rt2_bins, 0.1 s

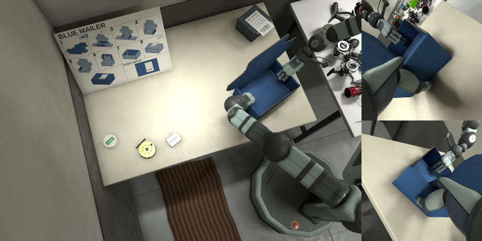R 453 -221 42, -1 0 -100, 31 95 0, 6, tips 13 38 100, 16 56 104, 3 56 104, -10 57 101. L 525 -5 16, 2 0 -100, 24 97 1, 20, tips 13 -23 104, 18 -55 105, 3 -55 105, -10 -56 102. Base. Camera 478 509 1291, 18 -22 -96, -80 -60 -1

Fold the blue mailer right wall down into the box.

0 128 128 128 128 128 128 230 128 126 129 128 129 128 128 129 128 128 130 128 128 128 128 128 128 128 192 128 128 128 128 128 128 128 128 128 128 128 128 128 128 128
